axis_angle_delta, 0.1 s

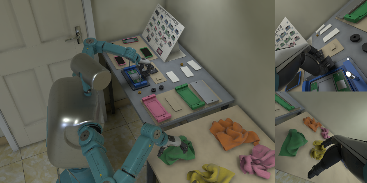R 474 -370 194, 0 0 -100, 100 0 0, 96, tips 15 -12 123, 21 106 124, 4 106 125. L 542 404 55, 1 1 -100, -93 -37 -1, 28, tips 15 -25 125, 21 -67 125, 4 -69 125. Base. Camera 163 -1114 1318, 15 72 -68, 97 -23 -2

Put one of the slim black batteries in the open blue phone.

right rotation: -0.98 0.00 -0.21 0.1
left position: -3.1 0.8 0.1; rotation: -0.01 0.05 -1.00 5.6; gripper: 1.3; thumb: 0.1 -1.1 -0.2; index: 0.0 0.6 -0.2; middle: 0.0 0.4 -0.1
